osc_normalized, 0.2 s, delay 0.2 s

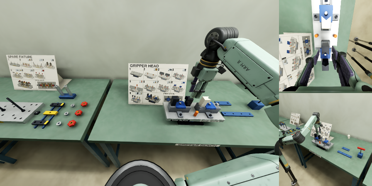R 620 -273 222, 0 0 -100, -100 0 0, 39. Base. Head 1 41. Camera 241 2 537, 76 2 -65, 2 -100 0

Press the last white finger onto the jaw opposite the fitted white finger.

[0.000, 0.000, 0.000, 0.000, 0.000, 0.000, 0.36, 0.007, -0.016, 0.000, 0.000, 0.000]
